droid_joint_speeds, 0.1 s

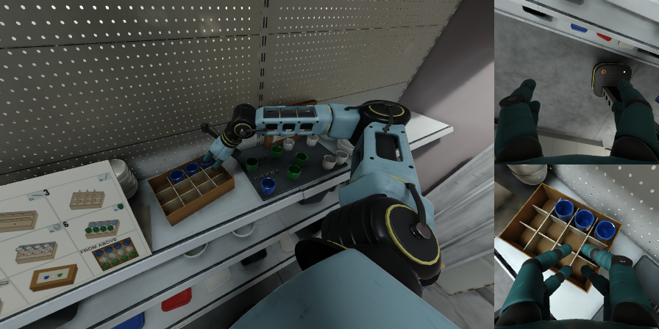R joints 111 75 -111 119 -98 53 -71, 518 -251 149, 51 26 -82, 47 -88 1, 12, tips 18 -14 131, 19 14 131, -19 14 131, -19 -14 131. L joints 128 103 -120 120 -93 101 -72, 342 441 124, 0 0 -100, 0 -100 0, 112, tips 19 66 131, 19 -66 131, -19 -66 131, -19 66 131. Torso joints 787. Base. Head -42 43. Camera 114 -55 543, 54 -49 -69, -67 -74 0

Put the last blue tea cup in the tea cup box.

[0.01, 0.90, 0.12, 0.30, 0.18, 0.24, -0.35, 0.90, 0.000, 0.000, 0.000, 0.000, 0.000, 0.000, 0.000, 0.000, 0.000, 0.000, 0.000, 0.000, 0.00, -0.01, 0.00, -0.01, 0.00, 0.00, 0.00, 0.00, 0.000, 0.000, 0.000, 0.000, 0.000, 0.000, 0.000, 0.000, 0.000, 0.000, 0.000, 0.000, 0.000, 0.000, 0.000, 0.00, 0.00, 0.00]
